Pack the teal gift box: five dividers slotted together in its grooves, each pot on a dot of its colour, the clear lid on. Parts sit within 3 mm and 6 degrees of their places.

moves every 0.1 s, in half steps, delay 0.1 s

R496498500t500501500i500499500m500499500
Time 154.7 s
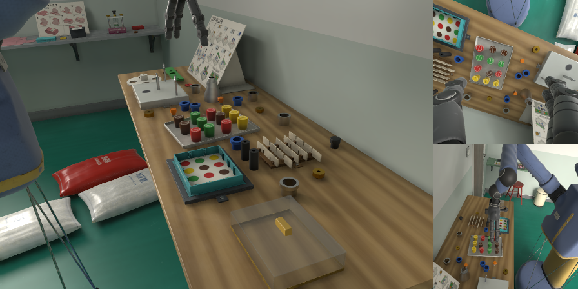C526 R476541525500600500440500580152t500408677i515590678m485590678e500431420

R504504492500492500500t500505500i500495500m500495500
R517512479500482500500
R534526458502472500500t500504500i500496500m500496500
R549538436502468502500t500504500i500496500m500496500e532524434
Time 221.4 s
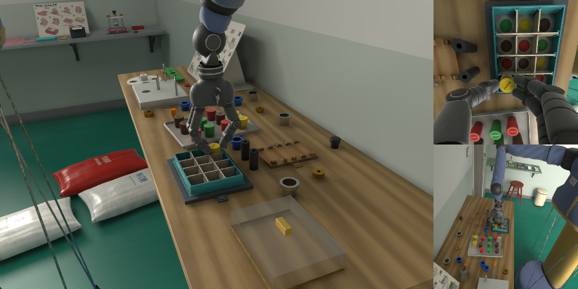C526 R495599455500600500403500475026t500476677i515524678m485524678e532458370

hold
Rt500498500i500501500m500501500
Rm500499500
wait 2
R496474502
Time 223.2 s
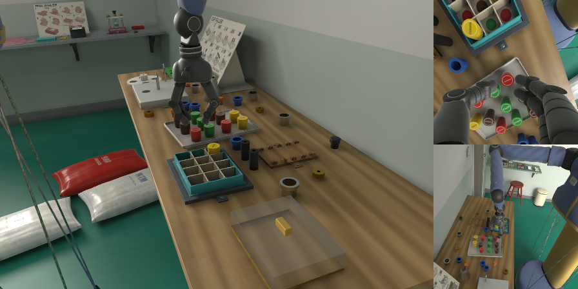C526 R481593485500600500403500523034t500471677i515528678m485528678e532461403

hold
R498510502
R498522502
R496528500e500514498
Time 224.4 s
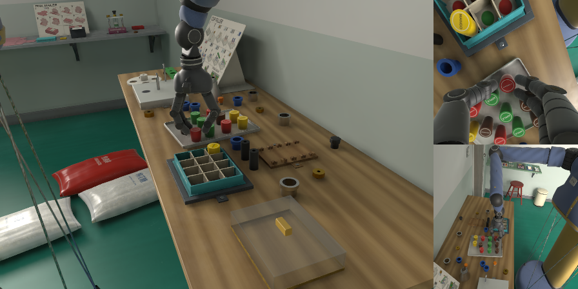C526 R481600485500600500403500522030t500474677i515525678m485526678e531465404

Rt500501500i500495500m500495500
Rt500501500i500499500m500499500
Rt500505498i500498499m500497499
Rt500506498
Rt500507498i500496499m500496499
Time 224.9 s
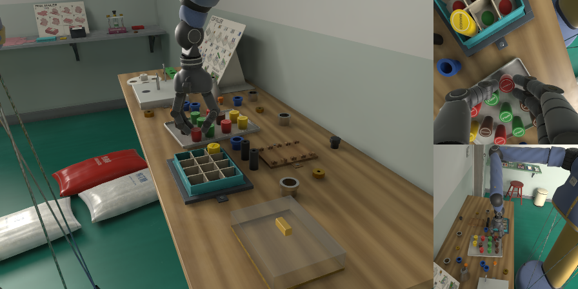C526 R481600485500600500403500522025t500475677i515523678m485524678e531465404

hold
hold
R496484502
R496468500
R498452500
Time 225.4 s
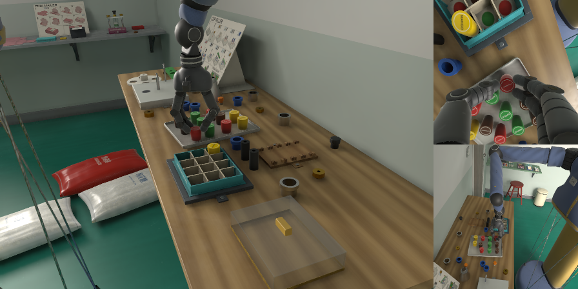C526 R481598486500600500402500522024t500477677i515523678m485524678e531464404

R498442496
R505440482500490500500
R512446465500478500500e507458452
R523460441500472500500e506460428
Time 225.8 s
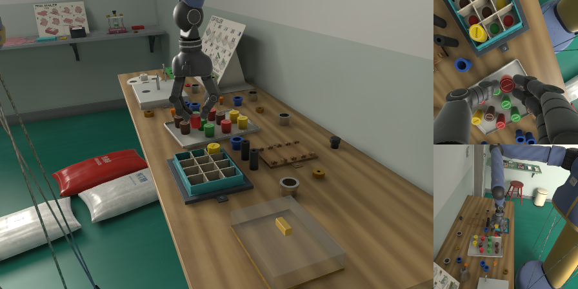C526 R482587483500600500401500517024t500477677i515523678m485524678e532458400

R530480421500468500500e503472406
R535492410500468500500
R535496410500468500500
R535498412498468500500
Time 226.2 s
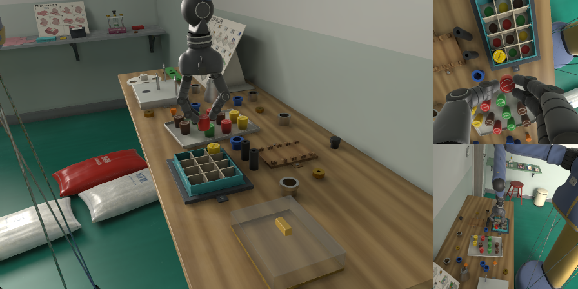C526 R490583466500600501400500494024t500477677i515523678m485524678e533451381

R535504414498468500500
R528516427498470500500e487500413
R521530443498474498500e489508437
R512548469500486498500e491522474
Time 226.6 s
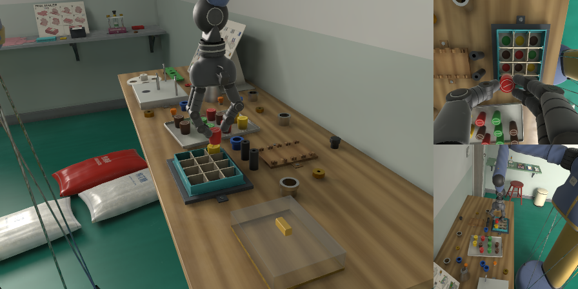C526 R497586448500600500404500471024t500477677i515523678m485524678e530450360

R503558490
R498552502t500505498i500495498
R496536502
R496516502
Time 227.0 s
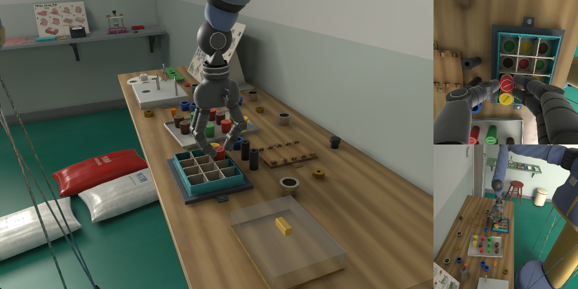C526 R498598446500600500406500467024t500477676i515523678m485524678e530456358

hold
hold
R498498500
Rt500504499i500497499m500497499
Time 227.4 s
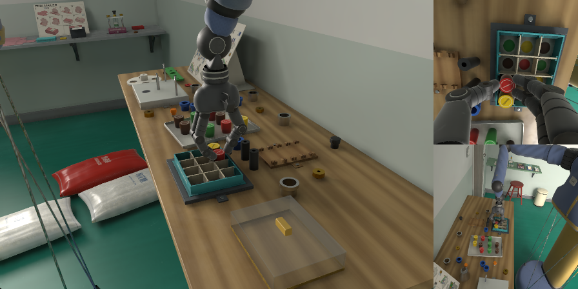C526 R498599446500600500406500467024t500476676i515523678m485523678e530457359

Rt500501500i500499500m500499500
Rt500499500i500501500m500501500
Rt500498500i500502500m500502500
Rt500498500i500502500m500503500
Rm500502500
R496494500i500501500
R496474500t500499500
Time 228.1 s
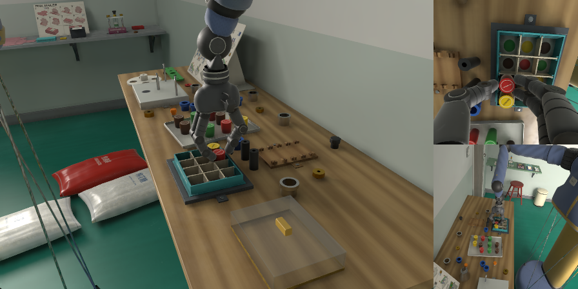C526 R498599446500600500406500467030t500474677i515525678m485526678e530457359

R498452504500498500500t500497500i500502500m500501500
R495446522500488500500
R490454544498480500500e512472539
R486470569498474500500e514482577
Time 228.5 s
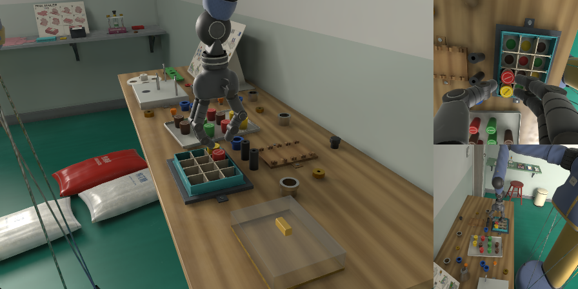C526 R498590448500600501408500462033t500471677i515527678m485527679e530453358

R485486587500470500500e513492589
R485494593500468500500e511500593
R485496591500470500500e507498596
R483498589500470500500
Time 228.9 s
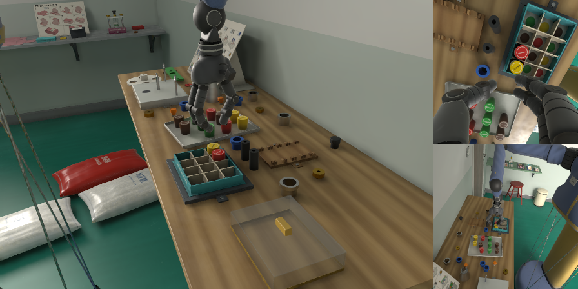C526 R495588467500600500418500442034t500471677i515527678m485527679e533450378

R483496591500468498500
R481504589500468498500
R484512585502470500500
R489520559502472500500
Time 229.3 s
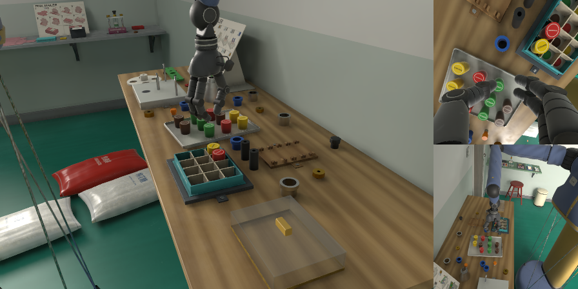C526 R492589486500600500434500425034t500471677i515527678m485527679e533451399

R494524532500476500500
R495516510
R496504502502496498500
hold
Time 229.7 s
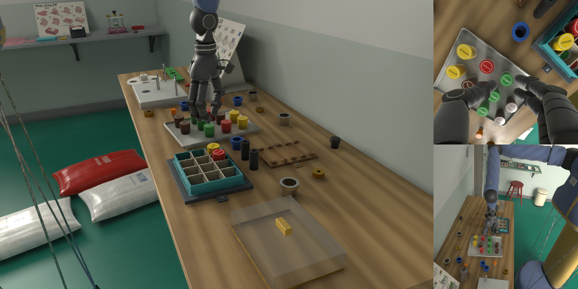C526 R491593493500600500445500416034t500471677i515527678m485527679e531454409

hold
R498510502e500506500
R498522504e498514508
R498528504e498520506
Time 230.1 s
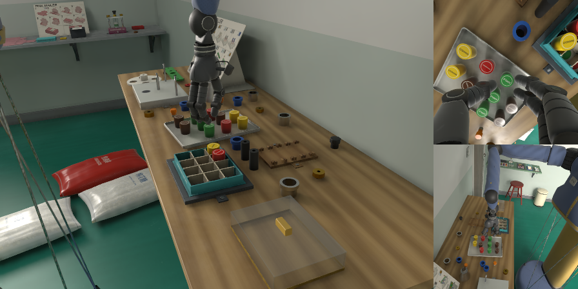C526 R491595493500600500445501416034t500471677i515527678m485527679e531454409

R498528500e498522502
R498518500
R496508500
hold
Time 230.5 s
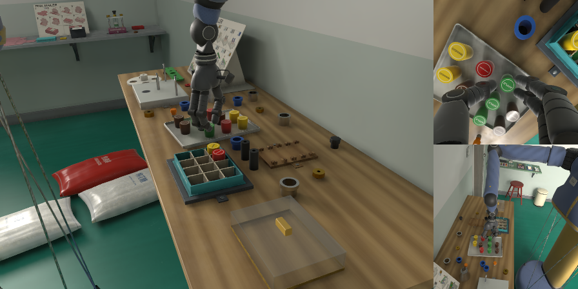C526 R491600493500600500445500416034t500471677i515527678m485527679e531458410

R496500500
Rt500505500i500496500m500495500
Ri500495500m500494500
Rt500505500i500495500m500494500
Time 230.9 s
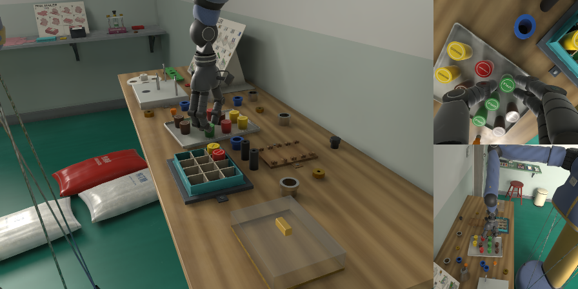C526 R491600493500600500445501416030t500473677i515525678m485525679e531458410

Rt500502500i500495500m500494500
Rt500502499i500499499m500497499
Rt500506498i500497499m500496498
hold
Rt500507498i500496499m500496498
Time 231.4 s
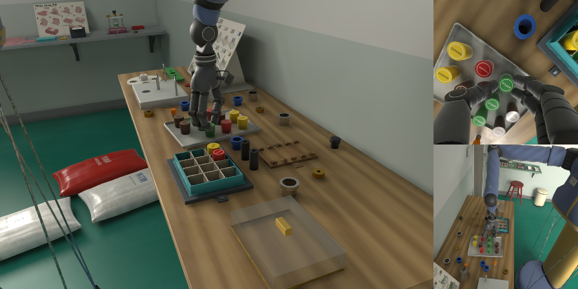C526 R491600493500600500445501416025t500475677i515523678m485522678e531458410

Rt500506498
hold
hold
R498482500
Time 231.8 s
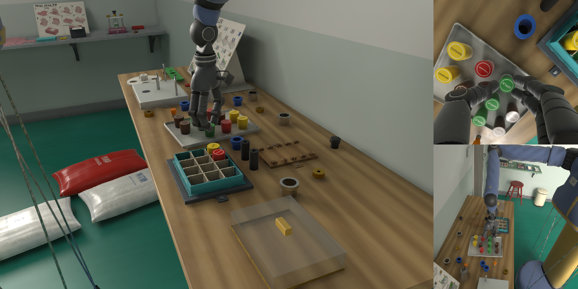C526 R491600493500600500445501416025t500476677i515523678m485522678e531458410

R498468500
R498452502
R496444498
R495440482500494500500
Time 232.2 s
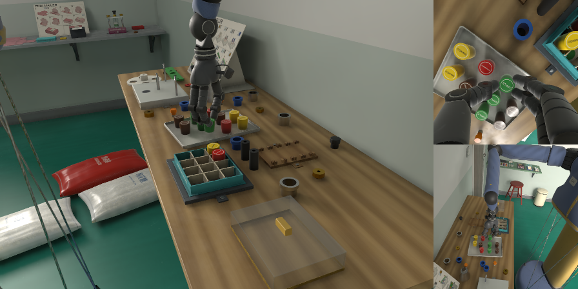C526 R491595493500600501445501416025t500476677i515523678m485522678e531455409

R492444462500488500500e506458458
R489460437498484500500
R484480417498484500500
R483494407500482502500
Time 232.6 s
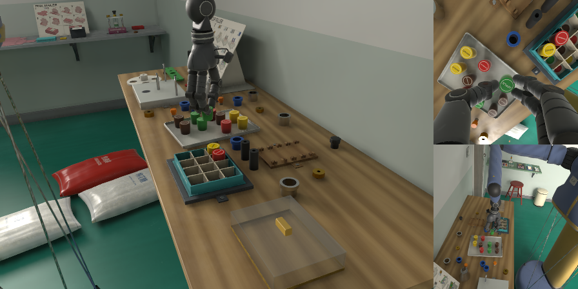C526 R490584485501600501452501412025t500476677i515523678m485522678e533446401

R483496407500482502500
R483498409498482500500
R483504411498484500500e498500420
R484516423498484500500e496506432
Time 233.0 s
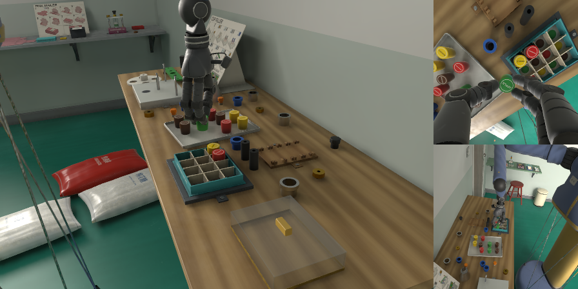C526 R487583465500600501464501407025t500476677i515523678m485522678e533446383

R487530441500486500500
R492548470500492500500
R495560490
R498552502
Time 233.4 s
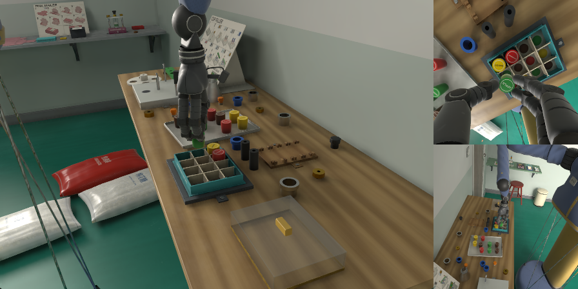C526 R485590452500600501473501404025t500476677i515523678m485522678e532450372

R498536502
R498516500
hold
hold
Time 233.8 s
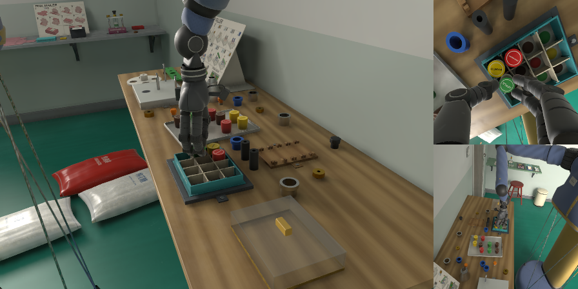C526 R485599452500600500473500404024t500476676i515523678m485522678e532456373

hold
R498498502
R498498504t500504499i500497499m500497499
Rt500501500i500499500m500499500e500494504
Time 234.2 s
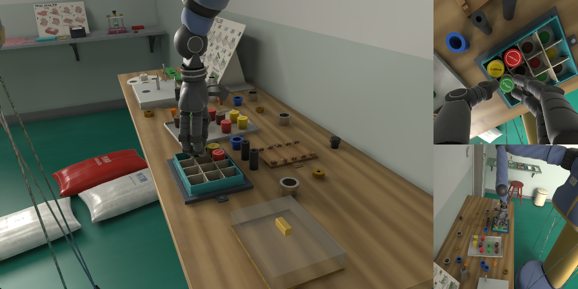C526 R485599452500600501473501404024t500476676i515523678m485522678e532456373

Rt500499500i500501500m500501500
Rt500498500i500502500m500502500
R496498500t500498500i500503500m500502500
Ri500502500
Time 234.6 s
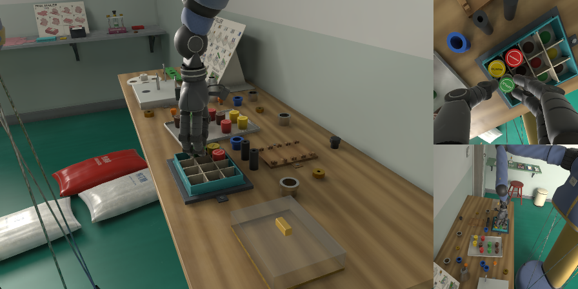C526 R485599452500600501473501404028t500474677i515525678m485524678e532455374

Rm500502500
hold
hold
R496474500
R498452504t500498500i500501500m500501500
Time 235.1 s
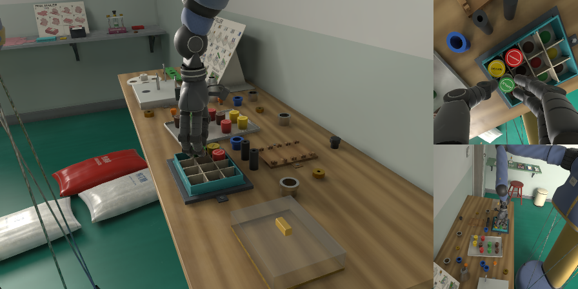C526 R485599452500600500473500404031t500473677i515526678m485526678e532455374

R503444524
R509452551i500501500
R516470577498502500500
R521486597e506488582
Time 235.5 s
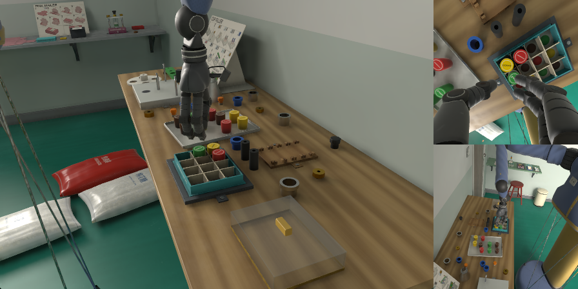C526 R486588459500600501473501404033t500471677i515527678m485527678e533449377

R523494603
R523496601500502500500
R521498599
R521496599
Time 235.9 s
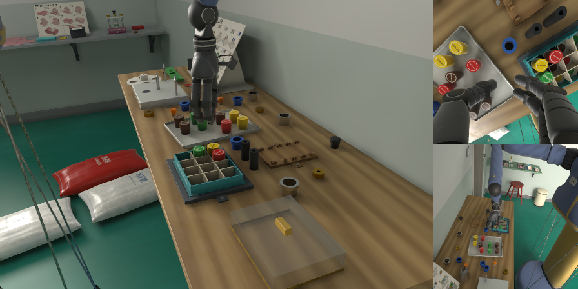C526 R492588481499600500471499404034t500471677i515527678m485527678e533448396

R521496603502502498500e490502584
R521498601e488502581
R521504601502502498500e486506577
R519512595
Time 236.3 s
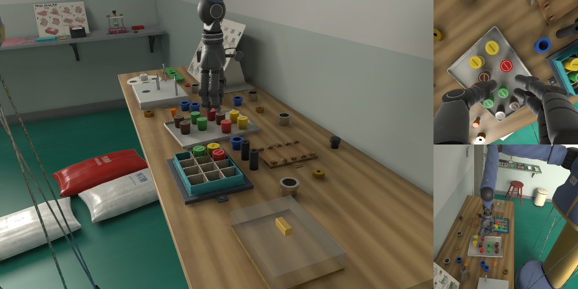C526 R497588504500600500470500405034t500471677i515527678m485527678e531448414

R515518567500502498500
R506524534
R499518512
hold
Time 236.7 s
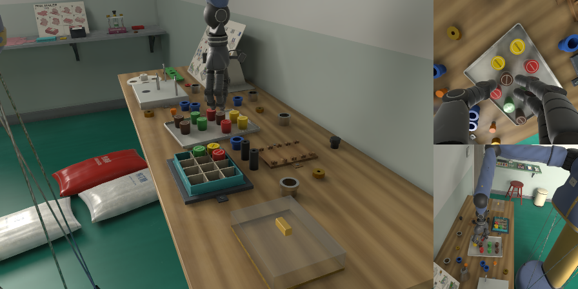C526 R499593516500600499469499405034t500471677i515527678m485527678e527451427

hold
hold
hold
R498510502
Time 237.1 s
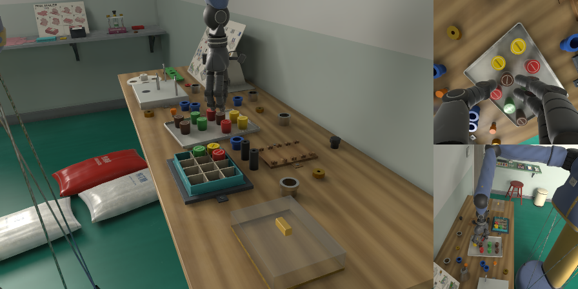C526 R499593516500600500469500405034t500471677i515527678m485527678e527452428

R498522500
R498528500
R498526500
R496520500
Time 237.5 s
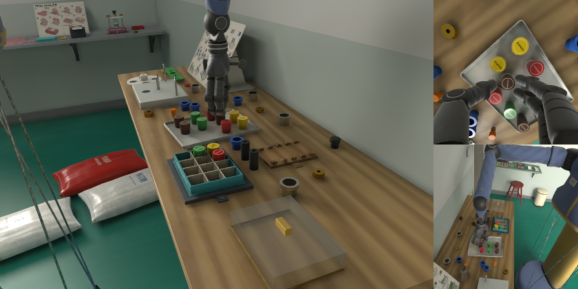C526 R500598516500600500469500405034t500471677i515527678m485527678e527455428

R496508500
R496500502
hold
R498498500t500506500i500494500m500494500
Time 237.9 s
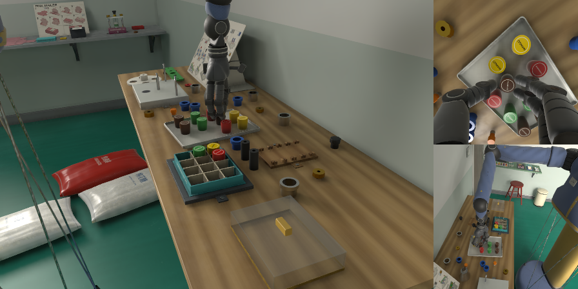C526 R499600516500600500469500405034t500471677i515527678m485527678e527457429

hold
Rt500506500i500494500m500494500
Rt500501499i500499499m500498499
Rt500504498i500497498m500497498
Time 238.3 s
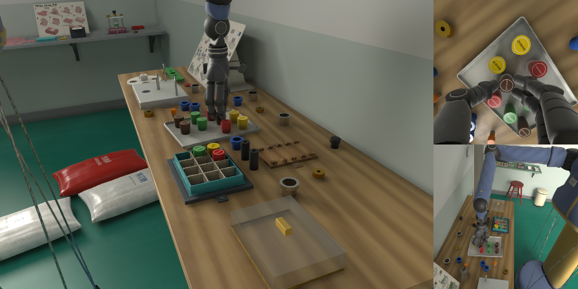C526 R499600516500600500469500405026t500475677i515523679m485523679e527457429

Rt500506497i500496498m500496498
Rt500506498
hold
hold
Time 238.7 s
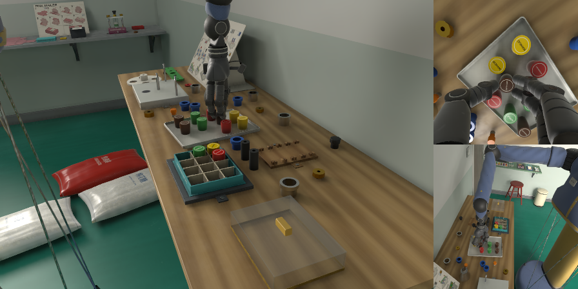C526 R499600516500600500469500405025t500475676i515523678m485523678e527457429

R496484500
R498468500
R498452502
R496442498
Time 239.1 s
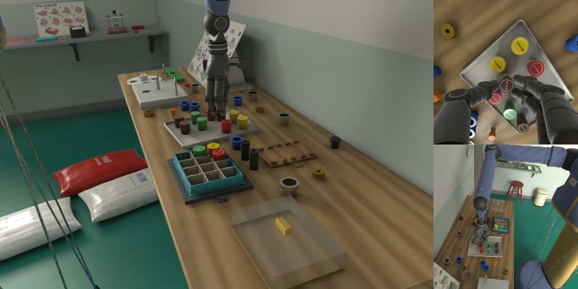C526 R499595516501600500469500405025t500475676i515523678m485523678e527454427

R493438476500502500500e510462468
R489442451500504502500
R484462421500504502500
R483484401500506500500
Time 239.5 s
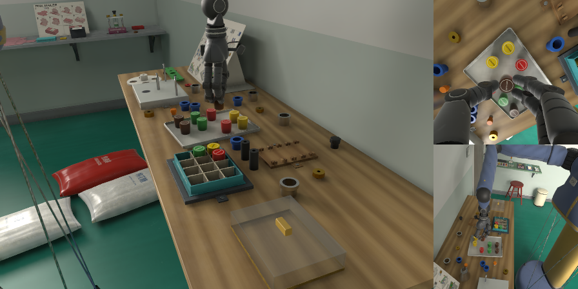C526 R498584509500600501467501405025t500475676i515523678m485523678e529447421

R482494391498506500500e515496411
R480498391498506500500e513496411
R479498395e509498408
R478498393498504502500e505502402
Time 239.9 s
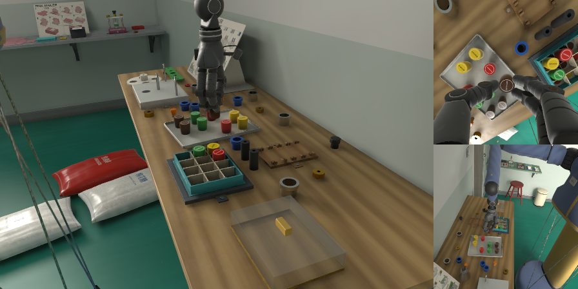C526 R495583485501600501463501407025t500475676i515523678m485523678e533445401

R480498391498506502500e501502398
R480498391500506500500e498504392
R480498393500506500500e492504391
R479500395e488504393
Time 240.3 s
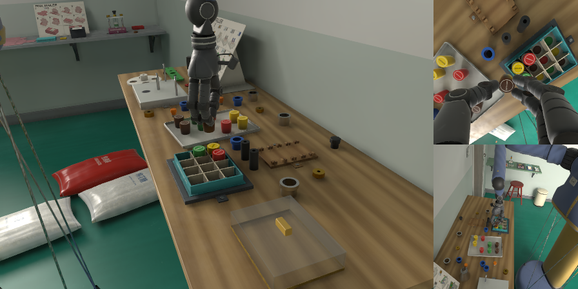C526 R491583462500600501460501408025t500475676i515523678m485523678e533445379

R483510409498504500500
R484526425498504500500
R490540457
R497544486
